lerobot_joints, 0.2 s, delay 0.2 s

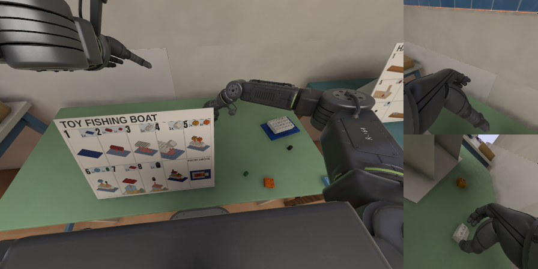R joints 79 37 -97 85 105 -44 -39, 546 -85 30, 0 -1 -100, 25 97 -1, 39, tips 13 15 104, 20 67 105, 5 66 105, -8 34 55, -18 33 50. L joints 145 48 -118 135 68 -73 154, 477 125 363, 53 -51 -67, -69 -73 1, 81, tips 13 10 103, 18 -89 104, 3 -89 105, -11 -90 102, -24 -88 86. Torso joints 616. Base. Camera 122 -7 535, 56 -5 -83, -10 -100 0
{"right_j1.pos": 78.9, "right_j2.pos": 37.4, "right_j3.pos": -97.0, "right_j4.pos": 84.6, "right_j5.pos": 104.8, "right_j6.pos": -44.2, "right_j7.pos": -38.6, "right_grip.pos": 49, "right_thumb_x.pos": 12.8, "right_thumb_y.pos": 14.7, "right_thumb_z.pos": 104.0, "right_index_x.pos": 19.8, "right_index_y.pos": 66.6, "right_index_z.pos": 105.3, "right_middle_x.pos": 4.9, "right_middle_y.pos": 66.3, "right_middle_z.pos": 105.0, "right_ring_x.pos": -8.4, "right_ring_y.pos": 33.6, "right_ring_z.pos": 54.9, "right_little_x.pos": -17.7, "right_little_y.pos": 32.5, "right_little_z.pos": 49.6, "left_j1.pos": 145.3, "left_j2.pos": 48.4, "left_j3.pos": -117.7, "left_j4.pos": 135.2, "left_j5.pos": 67.6, "left_j6.pos": -72.6, "left_j7.pos": 153.8, "left_grip.pos": 100, "left_thumb_x.pos": 12.6, "left_thumb_y.pos": 10.3, "left_thumb_z.pos": 103.3, "left_index_x.pos": 17.7, "left_index_y.pos": -89.0, "left_index_z.pos": 104.3, "left_middle_x.pos": 3.3, "left_middle_y.pos": -89.5, "left_middle_z.pos": 105.3, "left_ring_x.pos": -10.5, "left_ring_y.pos": -90.1, "left_ring_z.pos": 102.1, "left_little_x.pos": -23.7, "left_little_y.pos": -87.9, "left_little_z.pos": 85.7, "t1.pos": 615.6, "forward.pos": 0.0, "left.pos": 0.0, "turn_left.pos": 0.0}

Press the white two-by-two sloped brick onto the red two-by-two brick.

{"right_j1.pos": 77.7, "right_j2.pos": 37.0, "right_j3.pos": -97.0, "right_j4.pos": 83.9, "right_j5.pos": 104.4, "right_j6.pos": -43.4, "right_j7.pos": -39.3, "right_grip.pos": 53, "right_thumb_x.pos": 13.0, "right_thumb_y.pos": 11.0, "right_thumb_z.pos": 104.1, "right_index_x.pos": 19.9, "right_index_y.pos": 66.6, "right_index_z.pos": 105.5, "right_middle_x.pos": 4.9, "right_middle_y.pos": 67.3, "right_middle_z.pos": 105.0, "right_ring_x.pos": -8.4, "right_ring_y.pos": 33.8, "right_ring_z.pos": 55.6, "right_little_x.pos": -17.9, "right_little_y.pos": 32.6, "right_little_z.pos": 50.5, "left_j1.pos": 145.3, "left_j2.pos": 48.4, "left_j3.pos": -117.7, "left_j4.pos": 135.2, "left_j5.pos": 67.6, "left_j6.pos": -72.6, "left_j7.pos": 153.8, "left_grip.pos": 100, "left_thumb_x.pos": 12.6, "left_thumb_y.pos": 10.3, "left_thumb_z.pos": 103.3, "left_index_x.pos": 17.7, "left_index_y.pos": -89.0, "left_index_z.pos": 104.3, "left_middle_x.pos": 3.3, "left_middle_y.pos": -89.5, "left_middle_z.pos": 105.3, "left_ring_x.pos": -10.5, "left_ring_y.pos": -90.1, "left_ring_z.pos": 102.1, "left_little_x.pos": -23.7, "left_little_y.pos": -87.9, "left_little_z.pos": 85.7, "t1.pos": 615.7, "forward.pos": 0.0, "left.pos": -0.1, "turn_left.pos": 0.0}
